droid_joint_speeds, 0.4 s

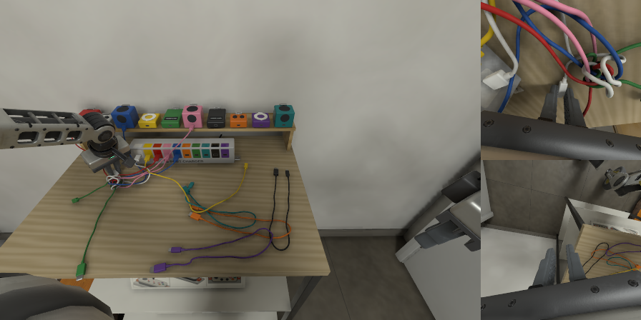R joints 84 54 -78 122 88 -88 16, 392 -167 194, 11 14 -98, -78 63 0, 19. L joints 84 80 -115 80 70 -56 87, 383 610 21, 9 35 -93, -97 25 0, 12. Torso joints 464. Base. Head 25 42. Camera 116 35 504, 67 31 -67, 42 -91 0

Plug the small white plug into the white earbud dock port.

[0.00, 0.00, 0.00, 0.00, 0.00, 0.00, 0.00, 0.83, -0.01, 0.01, -0.01, 0.02, -0.06, 0.01, 0.03, 1.00, 0.000, 0.000, 0.000, 0.000, 0.00, 0.00]
